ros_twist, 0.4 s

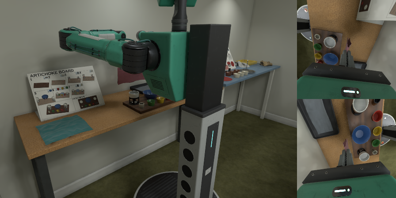R 556 -158 262, 0 0 -100, -100 2 0, 2. L 556 29 264, 0 -1 -100, 100 -1 0, 2. Base. Camera -597 714 523, 73 -59 -35, -63 -78 -1

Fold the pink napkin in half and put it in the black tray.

right_twist: {linear: {x: 0.020, y: -0.041, z: -0.001}, angular: {x: 0.00, y: 0.00, z: 0.00}}
right_gripper: {position: 0.003}
left_twist: {linear: {x: 0.020, y: -0.040, z: 0.000}, angular: {x: 0.00, y: 0.00, z: 0.00}}
left_gripper: {position: 0.000}
cmd_vel: {linear: {x: 0.000, y: 0.000}, angular: {z: 0.000}}
